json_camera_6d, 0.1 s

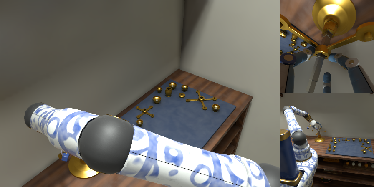R -222 148 906, 17 35 92, -94 -23 26, 49, tips 0 -37 150, 7 7 147, -44 25 147. Base. Camera 802, -3 -80 -60
{"arm": {"position": [-0.222, 0.148, 0.906], "rotation": [-0.297, 0.910, -0.288, -0.940, -0.226, 0.256], "gripper": 0.049, "thumb": [0.000, -0.037, 0.150], "index": [0.007, 0.007, 0.147], "middle": [-0.044, 0.025, 0.147]}, "base": [0.000, 0.000, 0.000]}

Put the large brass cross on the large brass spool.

{"arm": {"position": [-0.222, 0.152, 0.908], "rotation": [-0.293, 0.913, -0.282, -0.940, -0.222, 0.259], "gripper": 0.034, "thumb": [0.000, -0.027, 0.148], "index": [0.002, -0.006, 0.141], "middle": [-0.044, 0.025, 0.147]}, "base": [0.000, 0.000, 0.000]}
